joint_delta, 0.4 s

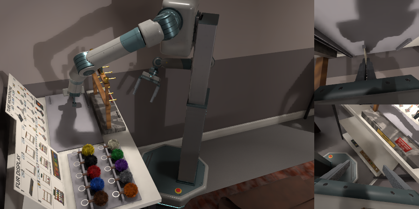R joints -32 10 -14 125 -150 69 -68, 261 -65 816, 24 55 -80, 96 -22 14, 128. L joints 65 22 -127 62 -107 -21 11, 725 53 841, 49 -71 -50, 82 57 0, 3. Torso joints 905. Base. Camera -170 1527 1828, 17 -82 -54, -97 -23 5

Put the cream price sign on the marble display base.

R499500500500499500500500 L495664587702556566312497 B500500500
